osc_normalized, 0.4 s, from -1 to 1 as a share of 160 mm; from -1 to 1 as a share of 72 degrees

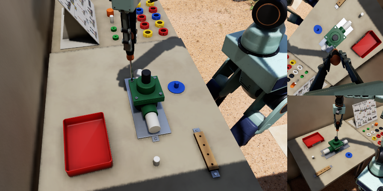R 505 -88 269, 0 0 -100, 65 76 0, 32. Base. Camera 726 516 717, -27 -62 -74, -92 40 1

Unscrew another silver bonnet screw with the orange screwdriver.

[-0.001, -0.001, 0.034, 0.000, 0.003, -0.483, 0.65, 0.000, 0.000, 0.000]
